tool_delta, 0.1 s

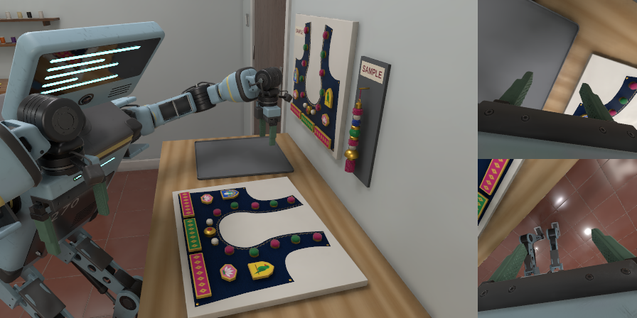R -294 372 501, 0 100 0, -36 0 -93, 110. L 94 449 1114, 0 100 -1, 31 -1 -95, 80. Base. Camera 590, -1 43 90, 100 1 0

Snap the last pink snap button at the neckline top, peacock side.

R500500500 L503445500500500497500 B500500500
